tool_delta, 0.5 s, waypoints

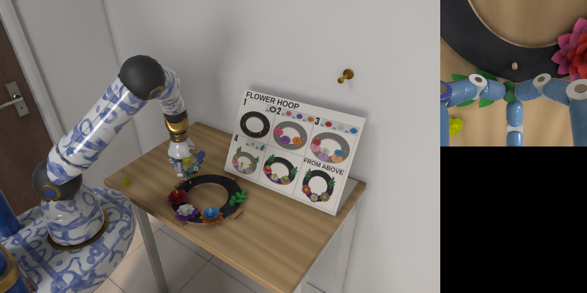R -182 737 944, -1 100 0, -93 -1 -37, 12, tips 0 -18 133, 12 3 132, -9 7 133. Base. Camera 777, -5 56 83, 100 8 0

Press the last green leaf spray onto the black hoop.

R519496514501500500488t500513490i484489485m517492487 B500500500
